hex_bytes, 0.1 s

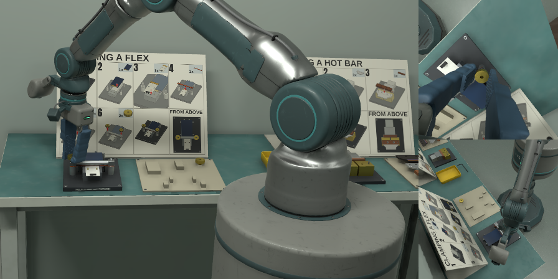R -306 666 1632, -6 100 6, -71 -9 70, 25. Camera 727, 2 34 94, 100 -7 0

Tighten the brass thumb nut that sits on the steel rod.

7F57FF8008007DC8F3E4C
